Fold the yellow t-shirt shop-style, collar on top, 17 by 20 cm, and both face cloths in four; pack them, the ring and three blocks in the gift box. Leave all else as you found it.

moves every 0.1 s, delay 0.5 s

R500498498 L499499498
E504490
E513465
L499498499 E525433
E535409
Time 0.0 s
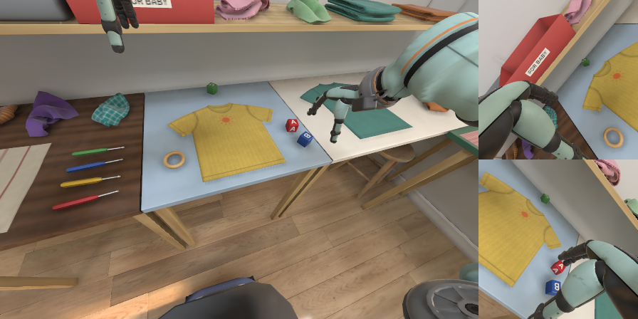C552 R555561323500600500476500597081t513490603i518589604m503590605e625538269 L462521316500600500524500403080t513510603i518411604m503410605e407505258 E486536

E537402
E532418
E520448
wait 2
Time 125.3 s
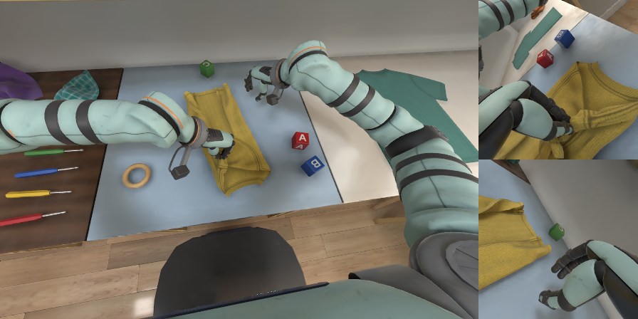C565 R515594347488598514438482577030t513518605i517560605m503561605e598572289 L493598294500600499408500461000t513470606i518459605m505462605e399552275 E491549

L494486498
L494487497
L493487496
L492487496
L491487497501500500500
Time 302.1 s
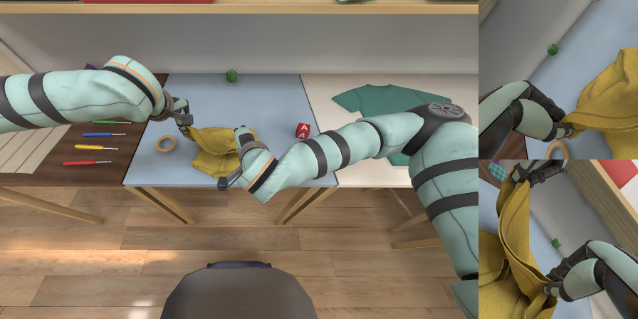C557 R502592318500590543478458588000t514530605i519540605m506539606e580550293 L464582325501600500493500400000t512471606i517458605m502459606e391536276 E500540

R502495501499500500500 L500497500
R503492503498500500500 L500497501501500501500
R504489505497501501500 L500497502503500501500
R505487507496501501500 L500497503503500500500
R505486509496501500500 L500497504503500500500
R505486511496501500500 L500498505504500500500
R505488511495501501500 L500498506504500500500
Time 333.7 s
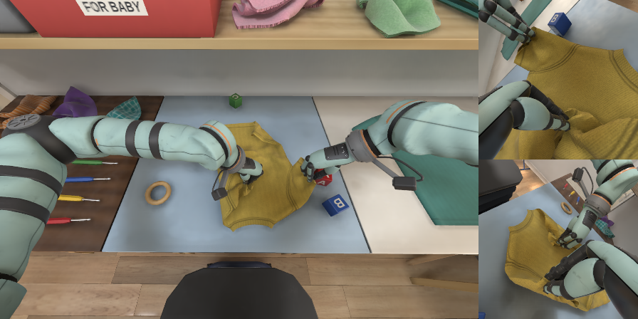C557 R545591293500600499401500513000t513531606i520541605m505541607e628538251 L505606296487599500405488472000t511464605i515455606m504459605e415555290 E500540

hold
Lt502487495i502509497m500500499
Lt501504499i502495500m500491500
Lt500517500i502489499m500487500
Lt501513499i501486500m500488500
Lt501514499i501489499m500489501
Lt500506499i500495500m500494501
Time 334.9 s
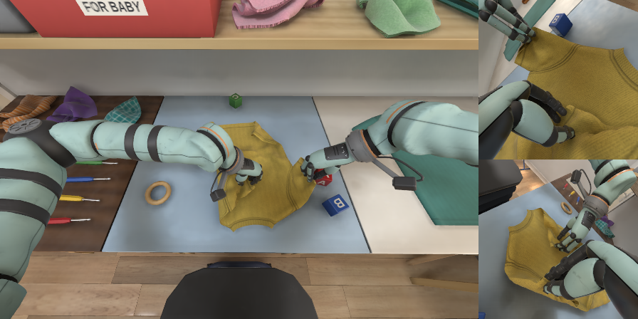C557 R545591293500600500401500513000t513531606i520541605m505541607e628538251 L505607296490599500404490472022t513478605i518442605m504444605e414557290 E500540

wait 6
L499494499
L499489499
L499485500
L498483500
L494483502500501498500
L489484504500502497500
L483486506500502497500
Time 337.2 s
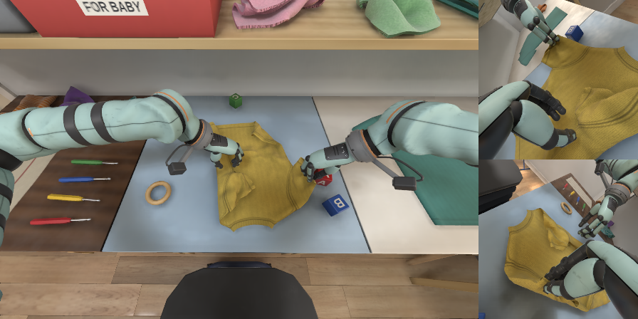C557 R545591293500600500401500513000t513531606i520541605m505541607e628538251 L490593304499600500402499478024t513479605i517442606m504442606e395550280 E500540

L482499513502500501500
L482499513502501500500
L481500513502501500500
L481500514502500500500
L482500515502500500500
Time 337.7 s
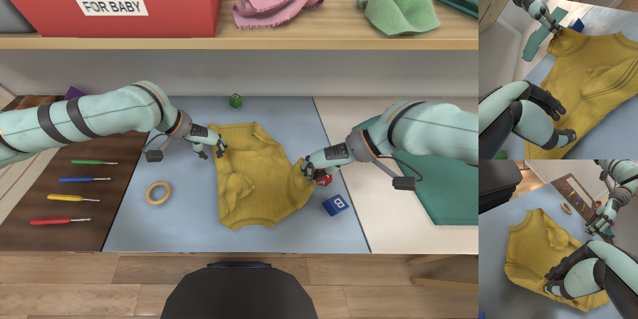C557 R545591293500600500401500513000t513531606i520541605m505541607e628538251 L479593311500600503402501480024t513479605i517442606m504442606e389550275 E500540

L482500515502501501500
L482501515502501501500
L484501515502500500500
L485501514502500500500
L488500510502500500500
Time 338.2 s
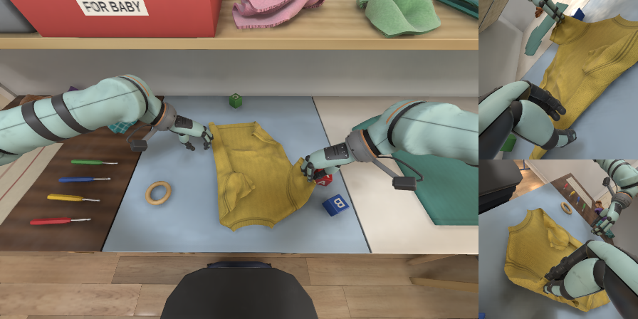C557 R545591293500600500401501513000t513531606i520541605m505541607e628538251 L469594319500600506402501480024t513479605i517442606m504442606e386550271 E500540

L492500507
hold
hold
L500498499
hold
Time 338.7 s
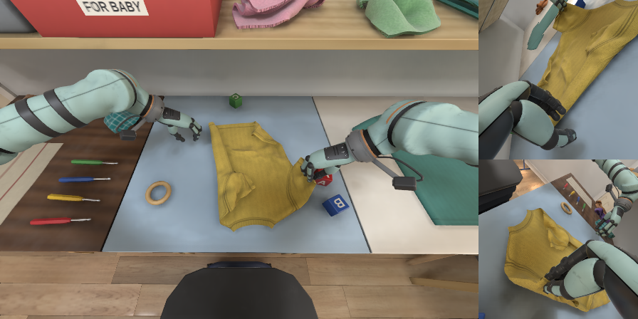C557 R545591293500600500401501513000t513531606i520541605m505541607e628538251 L460595328500600509402502481024t513479605i517442606m504442606e385551270 E500540

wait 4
L501498499
hold
hold
hold
R498497499
R495494500500499499500
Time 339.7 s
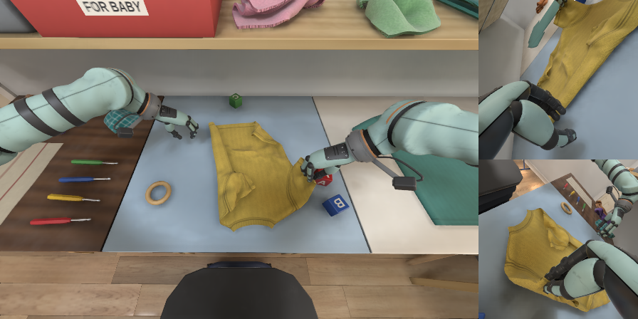C557 R545591293500600500401501513000t513531606i520541605m505541607e628538251 L458595329500599510402502481024t513479605i517442606m504442606e385552270 E500540

R493491500
R491489500500498498500
R488488500500498498500
R487488501500498498500
R487489501500498497500
R487491500501498497500
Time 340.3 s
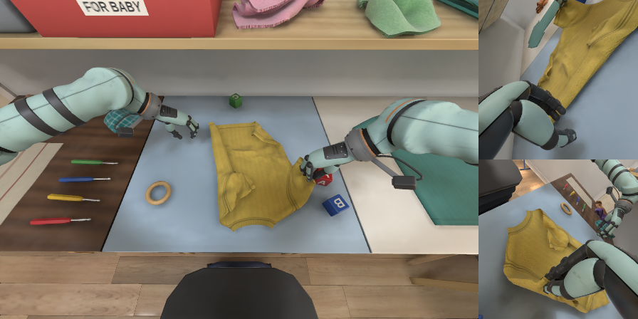C557 R544590293501600499401501512000t513531606i520541605m505541607e627538253 L459595329500599510402502481024t513479605i517442606m504442606e385552270 E500540

R487493500501498498500
R486495500500498498500
R486497501500498497500e486500519
R485499501500498497500e485499519 L500499499
R484499500500498497500
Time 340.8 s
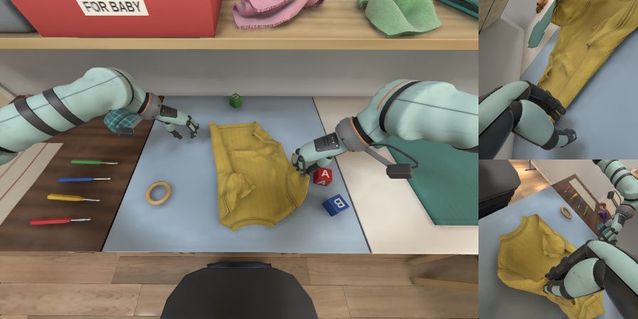C557 R538585294506600499401506509000t513531606i520541605m505541607e622538261 L459595329500599510402502481024t513479605i517442606m504442606e385552270 E500540

R484499500500498497500
R484499501500498497500
R484500501500498498500
R484500500500498498500
R484500500500498497500
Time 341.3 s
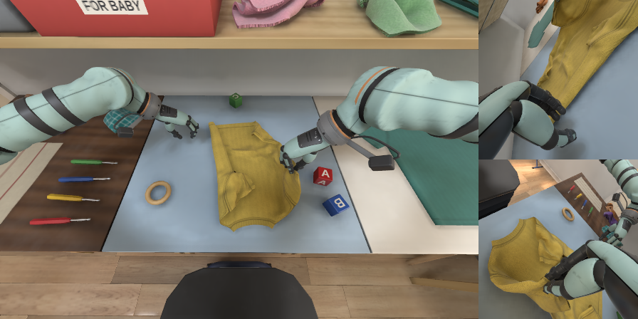C557 R530583294511599500401511505000t513531606i520541605m505541607e615538271 L459595329500599510402502481024t513479605i517442606m504442606e385551270 E500540

R485501500500498497500
R485501501500499497500
R486501501501499497500
R487503500500498497500
R488505500500498498500
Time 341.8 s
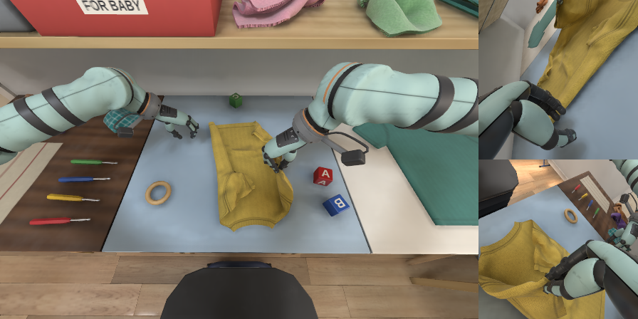C557 R521584295517599500401517501000t513531606i520541605m505541607e606538280 L459595329500599510402502481024t513479605i517442606m504442606e385551270 E500540

R488507500500498498500
R488508500500498497500
R488510501500498497500
R489511500500498498500
R490511500500498498500
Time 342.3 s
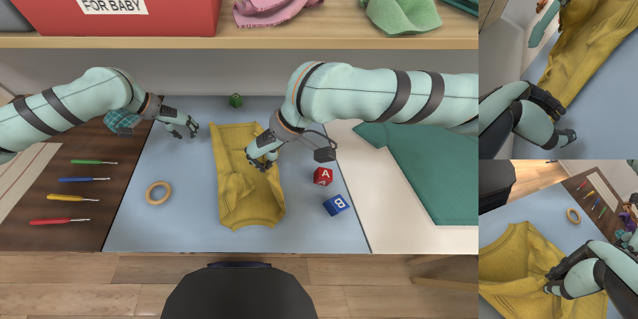C557 R514585296522597500403522498000t513531606i520541605m505541607e598538285 L459595329500599510402502481024t513479605i517442606m504442606e385551270 E500540

R490511500500498497500
R490510500500498497500
R491510500
R492511500500499499500
R492510500499498498500
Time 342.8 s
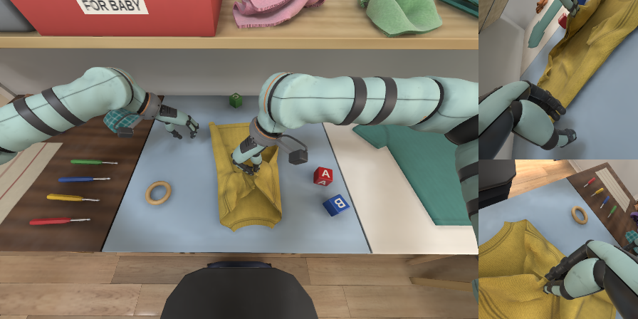C557 R508591297527596500404527494000t513531606i520541605m505541607e590540290 L459595329500599510402502481024t513479605i517442606m504442606e385551270 E500540

R493509500
R495507499500499499500
R497505499
hold
hold
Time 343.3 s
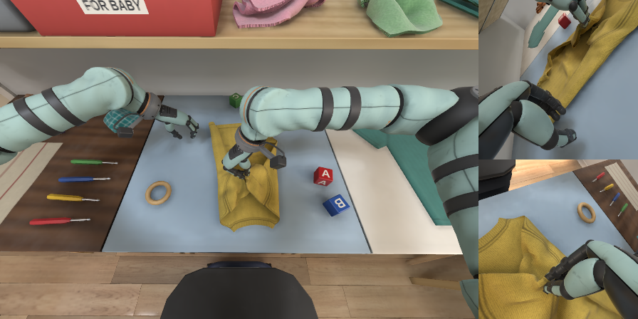C557 R502598297532595500406532491000t513531606i520541605m505541607e581544293 L459595329500599510402502481024t513479605i517442606m504442606e385551270 E500540

hold
hold
hold
hold
hold
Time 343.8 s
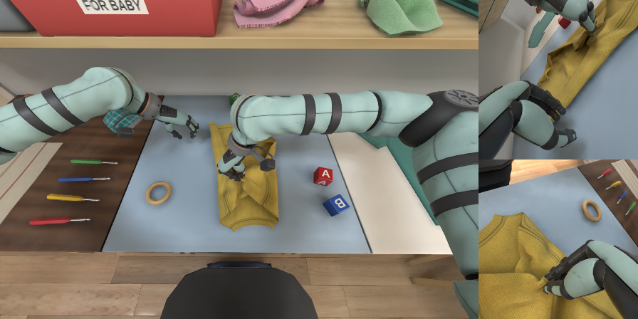C557 R500602298534594500406533489000t513531606i520541605m505541607e578546294 L459595329500599510402502481024t513479605i517442606m504442606e385551270 E500540

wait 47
R503497499
R505495498
R507492497500501502500
R510490497
R511489497501501502500
R511488496501502503500
R512487496
R512488496500501502500
R511488495501502503500
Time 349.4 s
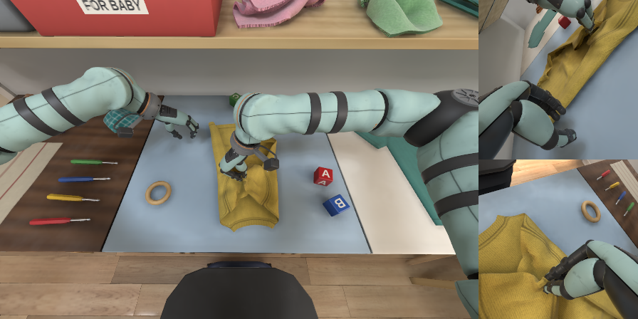C557 R502600297532595500406532490000t513531606i520541605m505541607e582545293 L459595329500599510402502481024t513479605i517442606m504442606e385551270 E500540

R511488494501502503500
R511489494500502502500
R511489494500502502500
R512488492500503502500
R512487491501504502500
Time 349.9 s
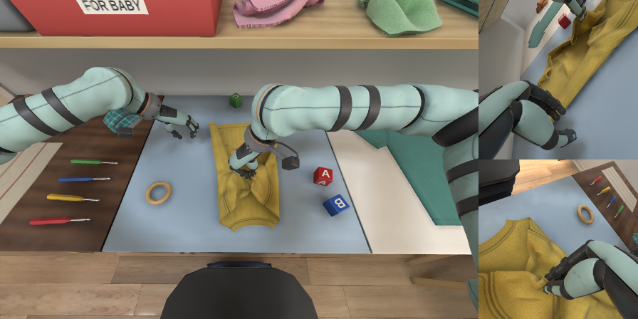C557 R508594296528596500404528493000t513531606i520541605m505541607e591542289 L459595329500599510402502481024t513479605i517442606m504442606e385552270 E500540

R510489492501504502500
R507492493500503501500
R501497495500502500500
R494501496500502498500
R489504497500501497500
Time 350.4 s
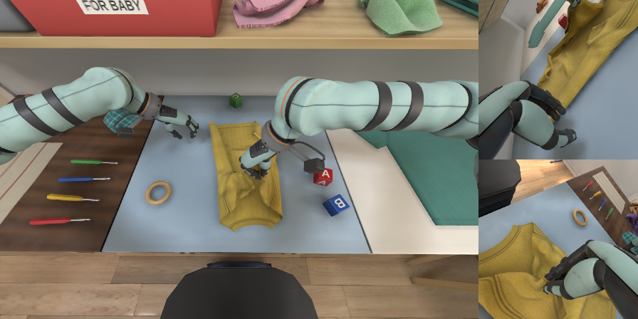C557 R514588292523597500403523498000t513531606i520541605m505541607e599538285 L459595329500599510402502481024t513479605i517442606m504442606e385552270 E500540

R486506498501501498500
R484508498501501498500
R483509497500501498500
R485509498500502498500
R487509499501502498500
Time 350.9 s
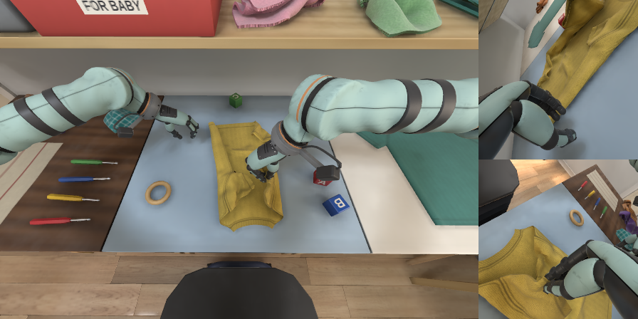C557 R514587290523597500403523503000t513531606i520541605m505541607e598537285 L459595329500599510402502481024t513479605i517442606m504442606e385552270 E500540

R489509499501501498500
R490509499501501498500
R491510500501501497500
R491511500501501497500
R492510500501501498500
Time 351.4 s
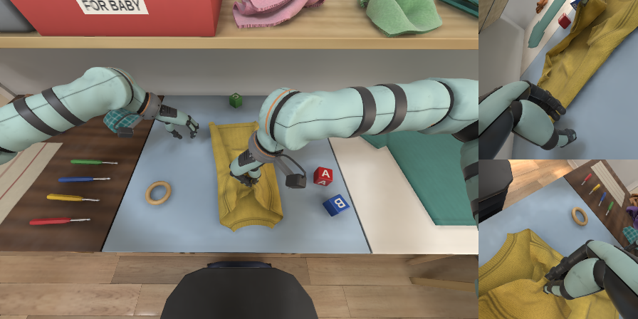C557 R506592289528596500404528506000t513531606i520541605m505541607e588539291 L459595329500599510402502481024t513479605i517442606m504442606e385551270 E500540

R493510500
R495508500500501499500
R497505500
hold
hold
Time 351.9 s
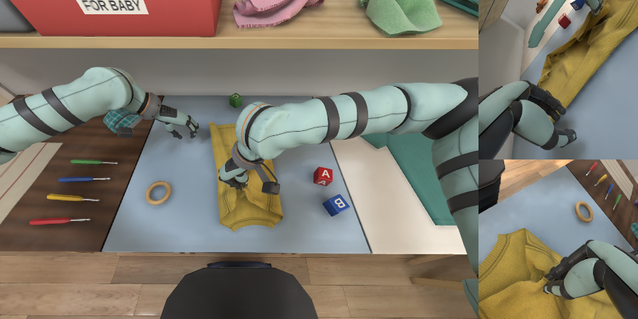C557 R501598289532595500406532508000t513531606i520541605m505541607e581540293 L459595329500599510402502481024t513479605i517442606m504442606e385551270 E500540

hold
hold
hold
hold
hold
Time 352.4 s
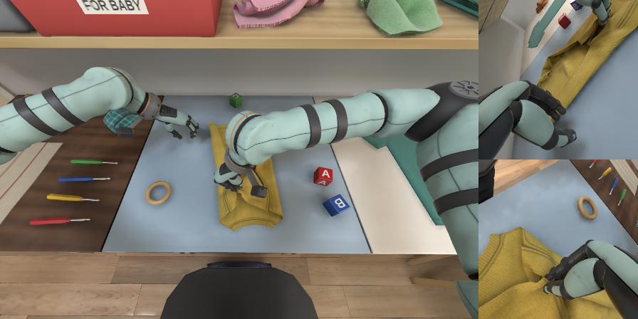C557 R498602290534594500406534509000t513531606i520541605m505541607e577543294 L459595329500599510402502481024t513479605i517442606m504442606e385551270 E500540

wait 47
R500499499
R499499498
R497500498
R496501498
R496501497
R497501497
R498502498
R498503499
R498503499
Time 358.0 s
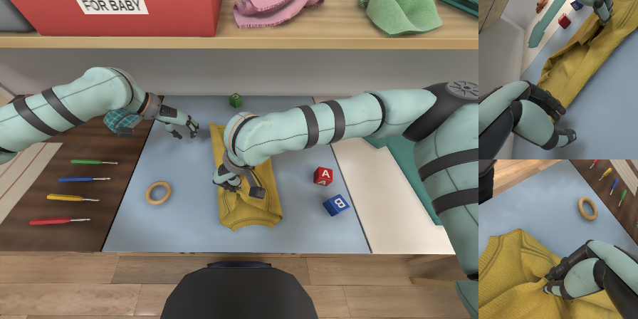C557 R497602290534594500406534509000t513531606i520541605m505541607e576543295 L459595329500599510402502481024t513479605i517442606m504442606e385552270 E500540

R499503498
R499502498
R500501499501500500500
hold
hold
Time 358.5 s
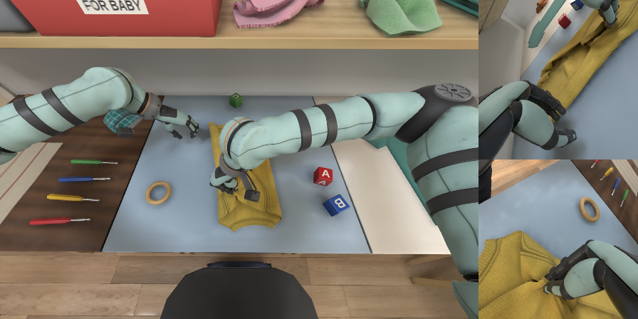C557 R495604289534594500406534509000t513531606i520541605m505541607e574545295 L459595329500599510402502481024t513479605i517442606m504442606e385552270 E500540

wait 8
Rt501518493i497491496m499494496
Rt501506497i498501499m499503498
Rt500494499i498513501m499514499
Rt500490499i499515501m499516499
Rt500488500i499517500m499515500
Rt500492500i499509499m499507500
Rt500497500i499503499
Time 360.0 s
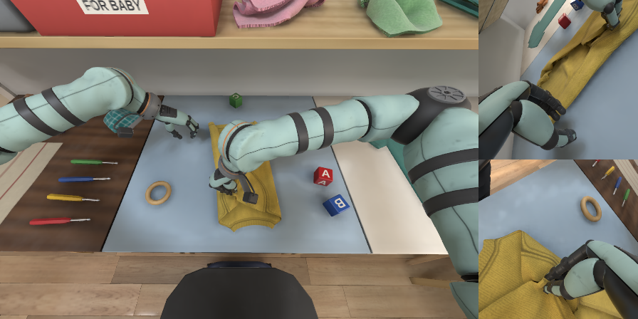C557 R495605289534594501406534509000t513531606i520541605m505541607e573545295 L459595329500599510402502481024t513479605i517442606m504442606e385552270 E500540

hold
hold
hold
hold
hold
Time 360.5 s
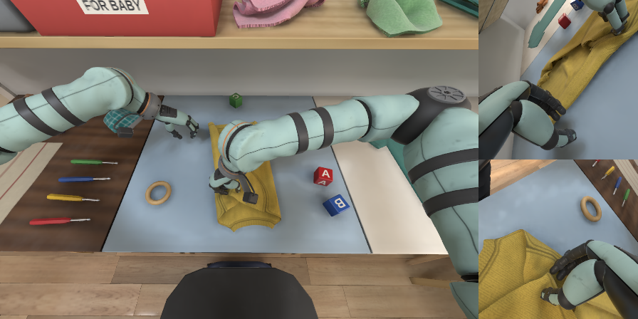C557 R495605289534594501406534509025t513521604i518558605m503558605e573545295 L459595329500599510402502481024t513479605i517442606m504442606e385552270 E500540

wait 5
R500493499
R500488499
R500484499500500501500
R502482500500500502500
R508483503500501504500
R514485506500501507500
R520487510500501508500
R525488513500501508500
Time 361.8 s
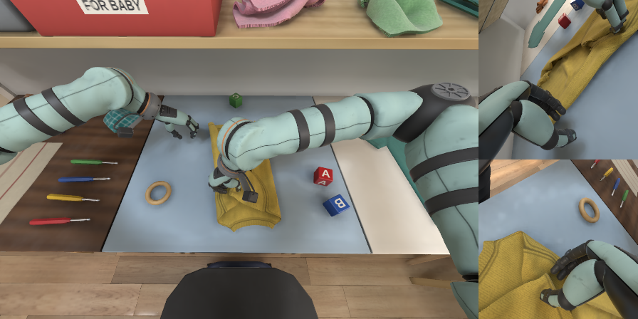C557 R494602289534594501406534509025t513520604i518558605m503558605e574542295 L459595329500599510402502481024t513479605i517442606m504442606e385552270 E500540

R528490516500501507500
R529492517500501507500
R528494516500502507500
R526496516500502506500
R523498516501501505500
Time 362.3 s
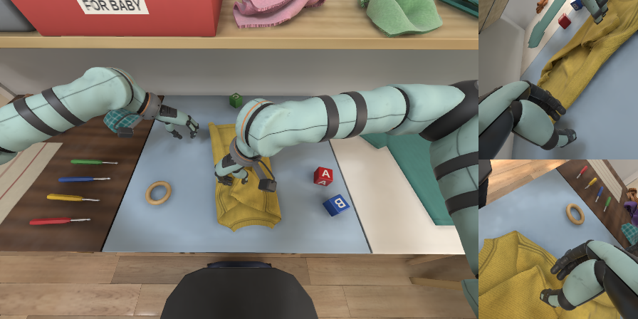C557 R501595293524597500403523511025t513520604i518558605m503558605e588542291 L459595329500599510402502481024t513479605i517442606m504442606e385552270 E500540

R521499516502501503500
R521499515
R520499515501501501500
R520499516502502502500
R520499516
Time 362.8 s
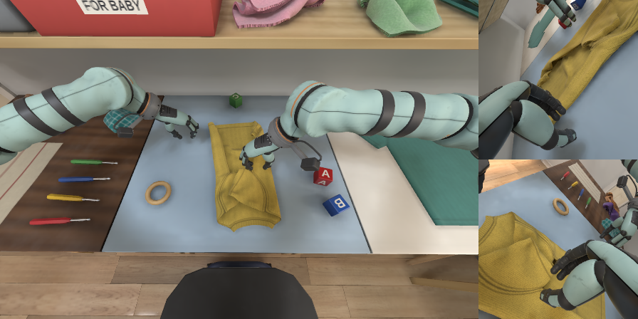C557 R515592302511599500401511513025t513520604i518558605m503558605e605545281 L459595329500599510402502481024t513479605i517442606m504442606e385552270 E500540

R520499517501501502500
R520500517501501502500
R520499518502501502500
R519500518502501502500
R519500518502502501500
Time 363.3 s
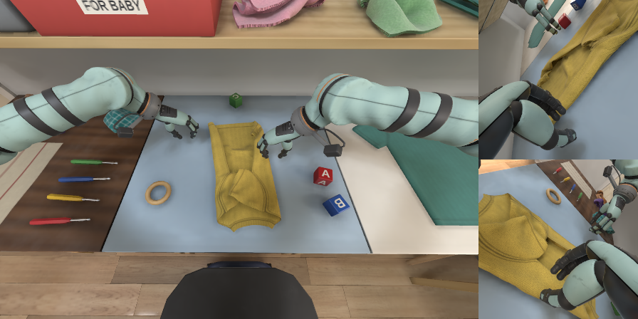C557 R526592312507600502401506516025t513520604i518558605m503558605e612545275 L459595329500599510402502481024t513479605i517442606m504442606e385552270 E500540

R518500519502502501500
R517501518502501502500
R516501516
R512500513501501501500
R508500508
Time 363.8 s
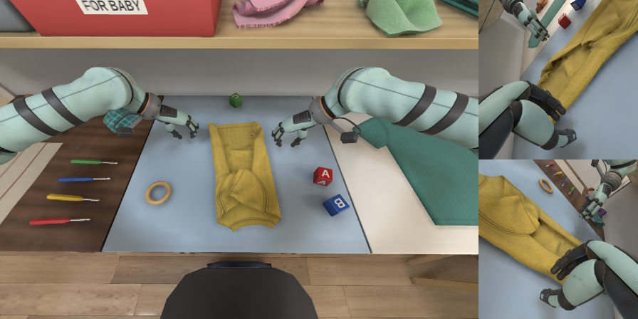C557 R536593322503600504402502518025t513520604i518558605m503558605e615547272 L459595329500599510402502481024t513479605i517442606m504442606e385552270 E500540

R504499503
hold
hold
hold
hold
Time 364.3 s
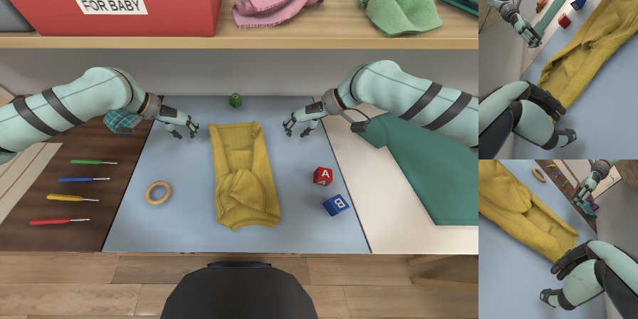C557 R544594331500600506402499520025t513520604i518558605m503558605e615549271 L459595329500599510402502481024t513479605i517442606m504442606e385551270 E500540

hold
R499498500
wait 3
R494499500
R487499503 L500498500
R480499506500501500500 L501499501500499500500
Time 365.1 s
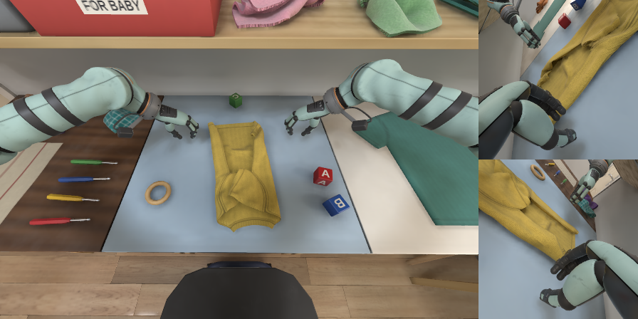C557 R545593332500600507402499520025t513520604i518558605m503558605e615549271 L459595329500599510402502481024t513479605i517442606m504442606e385552270 E500540

R475500508 L502499503499498500500
R472501509501501500500 L504499505499498500500
R471501510 L505500506499498500500
R472503509501501501500 L507501508500498500500
R474503509 L508501509500498500500
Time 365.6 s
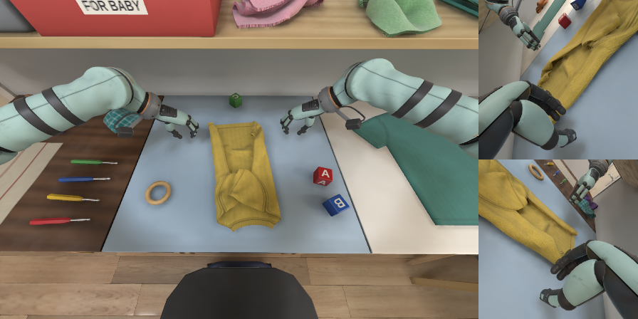C557 R540594334500600506402499520025t513520604i518558605m503558605e612550275 L459595329500599510402502481024t513479605i517442606m504442606e385552270 E500540

R475504509501501500500 L509500510499497499500
R476505509501502500500 L510500511
R477507509 L511501512500498500500
R479510508 L511502513
R485515506 L511503512500499500500
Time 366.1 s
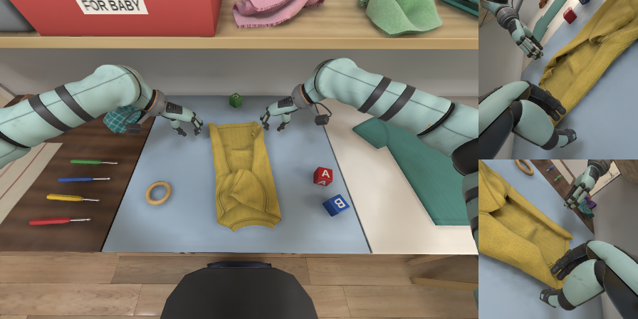C557 R525596339500600507402498522025t513520604i518558605m503558605e601553283 L462596334499600508403501477024t513479605i517442606m504442606e389553274 E500540

R492518503 L510503509
R497516500 L507501505
R499512498 L504500501
R500505498
R501501499
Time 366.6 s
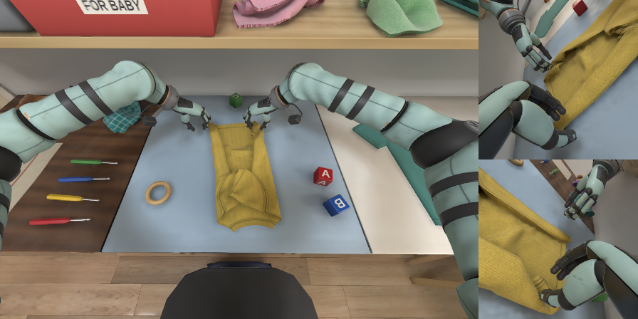C557 R513602344500600507403498523025t513520604i518558605m503558605e590557289 L468598341500600507403502474024t513479605i517442606m504442606e396555279 E500540

L500498499
hold
Rt500504500i500498500m500497500
Rt500506500i500496500m500495500
Rm500495500
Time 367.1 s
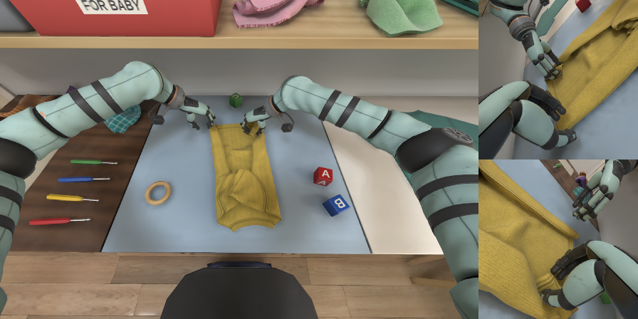C557 R512608345500600507403498523025t513520604i518558605m503558605e588560289 L470599342500600507404502474024t513479605i517442606m504442606e398556281 E500540

Rt500505500i500496500m500495500
Rt500504500i500496500m500495500
Rt500504500i500496500m500495500
Rt500504500i500496500m500495500
Rt500505500i500496500m500494500
Rt500505500i500496500m500494500
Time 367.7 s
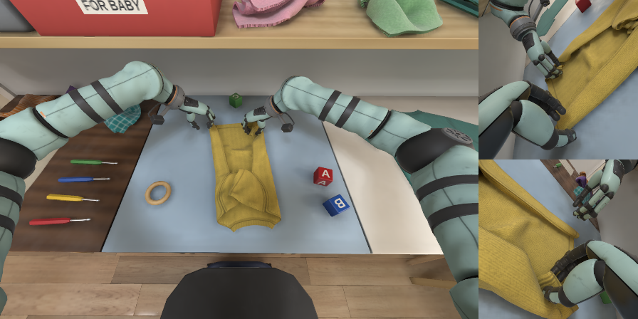C557 R512608345500600507403498523015t513526604i518554605m503553605e588561288 L470599342500600507404502474024t513479605i517442606m504442606e398556281 E500540

Rt500505500i500495500m500494500
Rt500506500i500495500m500494500
Rt500508499i500494500m500493499
Rt500504499i500493499
Ri500491498
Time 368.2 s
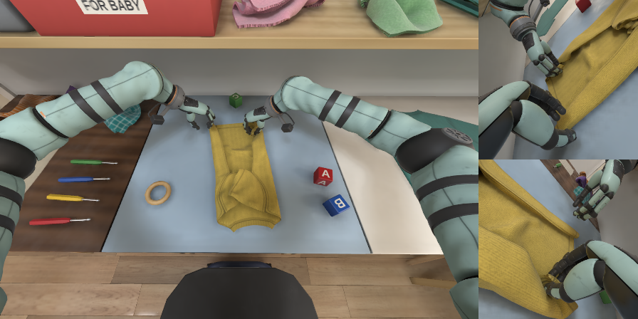C557 R512608345500600507403498523004t513531605i518549605m503546606e588561288 L470599342500600507404502474024t513479605i517442606m504442606e398556281 E500540

Rt500511497i499493498m501495497
Rt501518495i499491497m501493497
Rt502525492i498488495m501492495
Rt502525491i499487494m501491495
Rt502525491i499487494m502490495
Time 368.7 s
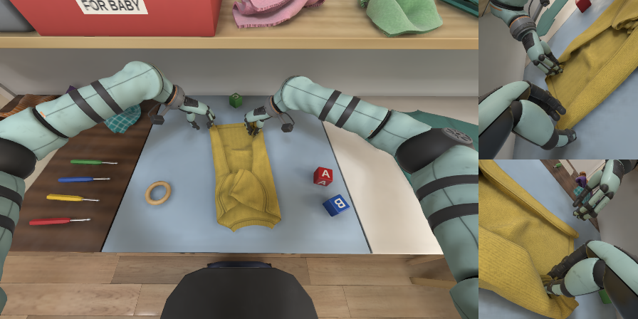C557 R512608345500600507403498523002t513529606i518545606m503542607e588561289 L470599342500600507404502474024t513479605i517442606m504442606e398556281 E500540

Rt502525491
Ri496487495
Ri495489496
hold
Ri495489495
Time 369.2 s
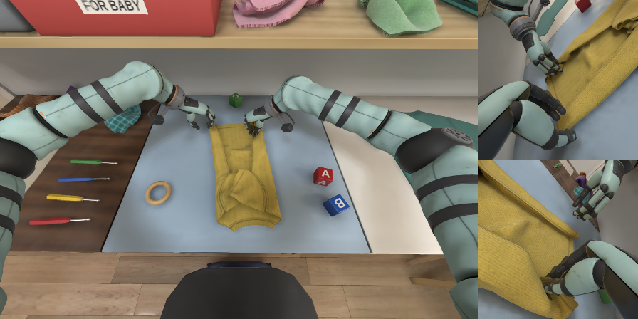C557 R512608345500600507403498523000t513530606i521544606m502543607e588561289 L470599342500600507404502474024t513479605i517442606m504442606e398556281 E500540

Rt502526491
hold
hold
hold
R499496500
R497493502502500500500
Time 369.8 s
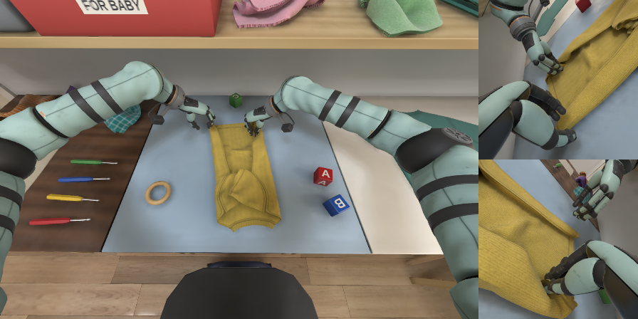C557 R512608345500600507403498523000t512530606i520542606m506543608e588561289 L470599342500600507404502474024t513479605i517442606m504442606e398556281 E500540

R496490504503500500500
R495489506504500500500
R494490508504500500500
R493492509504500500500
R493496510503500500500e488497504
R493499512
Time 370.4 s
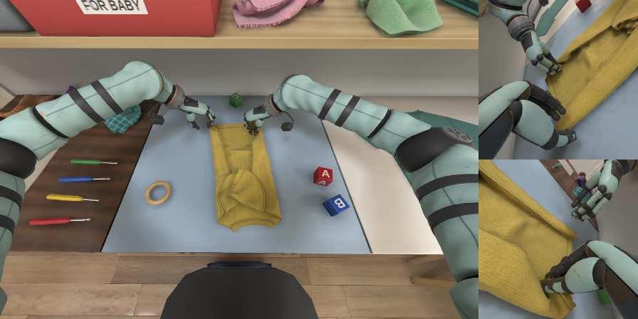C557 R511606346500600509403498523000t512531606i519543606m506543608e588560289 L470599342500600507404502474024t513479605i517442606m504442606e398556281 E500540

R493500512
R494502512
R495503511
R495504509
R496504505
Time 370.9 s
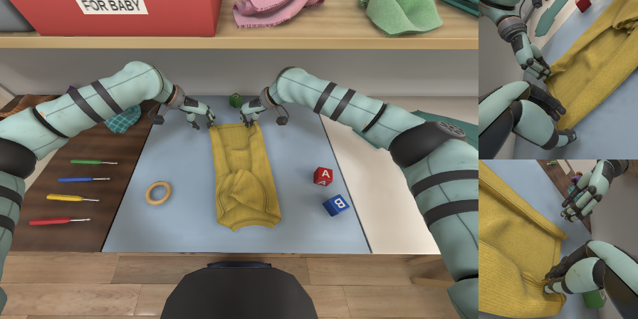C557 R508604352500599515403497523000t512531606i519543606m506543608e582558291 L470599342500600507404502474024t513479605i517442606m504442606e398556281 E500540

R498504502
R500502501
R501499500501501500500
hold
hold
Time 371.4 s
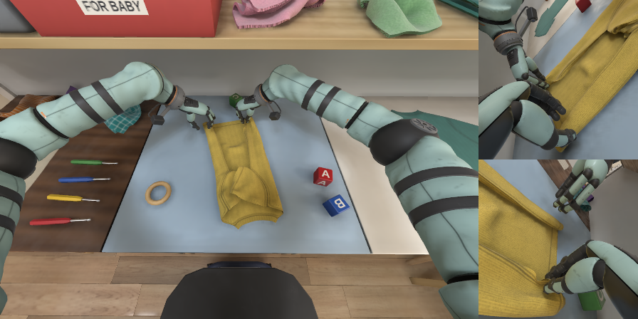C557 R505606358500599514403497523000t512531606i519543606m506543608e575560293 L470599342500600507404502474024t513479605i517442606m504442606e398556281 E500540

hold
hold
hold
R501498498
hold
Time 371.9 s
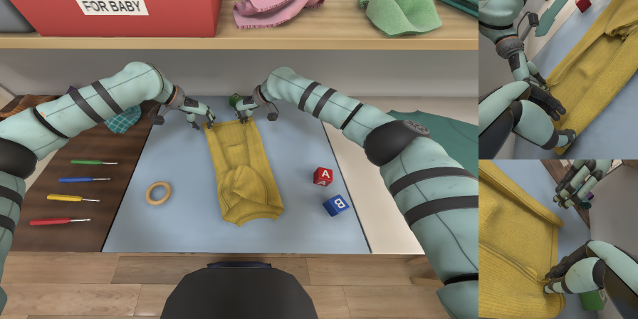C557 R504607359500599515403496524000t512531606i519543606m506543608e574560293 L470599342500600507404502474024t513479605i517442606m504442606e398556281 E500540

hold
L504498500501499502500
L509499502501498505500
L513500503502497508500
L515502504502497510500
L514504503502496511500
L511506502503496511500
L507510500502497508500
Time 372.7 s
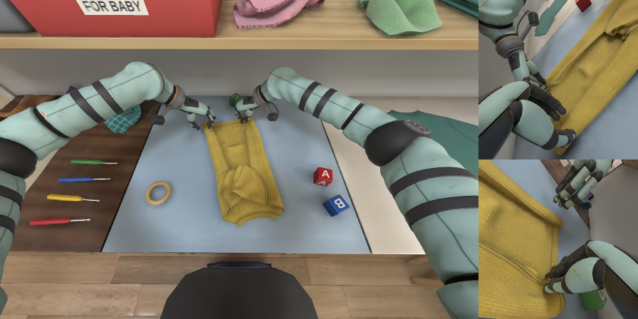C557 R504607359500599515403497524000t512531606i519543606m506543608e574560293 L471599343498600508404500473024t513479605i517442606m504442606e400555282 E500540

L503512499501498504500
L501513499
L500511499501500501500
L500506499
hold
